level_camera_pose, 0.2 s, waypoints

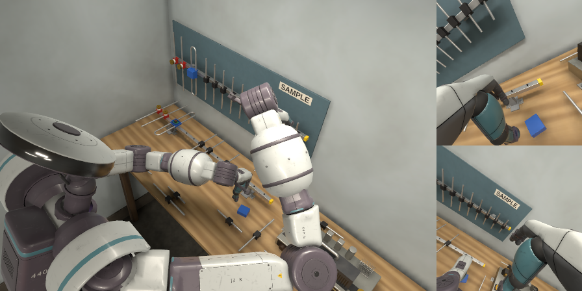R 199 706 784, 0 100 -1, 73 0 68, 119, tips 21 -14 152, 30 130 154, 6 130 155. L 145 1103 878, 1 100 3, -55 3 -83, 38, tips 22 -18 153, 21 -98 154, 9 -55 93. Base. Camera 1211, 3 68 73, 100 -4 0
R550676446500600499573500568119t500500500i500500500m500500500 L536776470501600503445503417038t500500500i500500500m500500500 B500500500

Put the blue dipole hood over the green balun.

R550676446500600500573500568119 L541783463501600503448503414038
